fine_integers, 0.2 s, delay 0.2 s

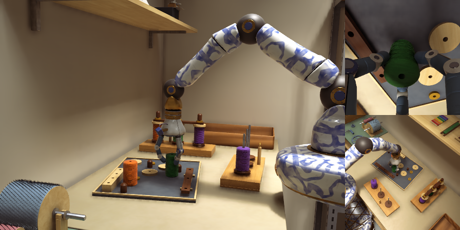R 586 -57 851, 0 0 -100, 71 -70 0, 41, tips 0 -29 146, 24 14 146, -25 14 146. Base. Camera 258 1121 1189, 27 -95 -14, -96 -27 2
58577,-5710,85068,-28988,-12090,-3,4135,0,-2944,14624,2449,1393,14633,-2465,1411,14627,0,0,0

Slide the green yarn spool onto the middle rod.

57023,-6471,89366,-28989,-12091,-7,2634,0,-1964,14295,1192,736,14114,-1118,678,14101,14,-4,2
